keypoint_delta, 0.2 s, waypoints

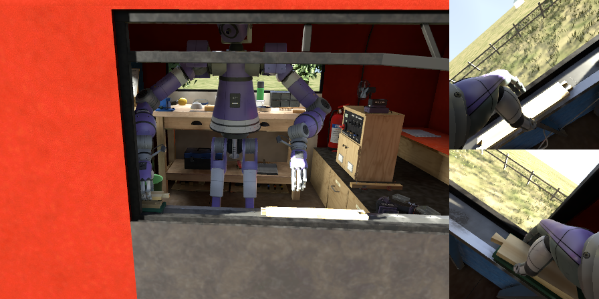R -305 515 1106, 11 99 2, 5 2 -100, 50, tips 16 16 124, 20 80 125, 4 80 125, -13 79 122. L 290 459 1096, 0 100 0, 11 0 99, 68, tips 15 -6 125, 21 -88 125, 4 -88 125, -12 -89 121. Base. Camera 1293, 0 28 96, 100 -1 0

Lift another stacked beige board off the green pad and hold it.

R543488511489500489507500521t502540487i500471493m500491498r500494498 L487499504515500497486500502t500500500i500499500m500500500r500500500 B500500500
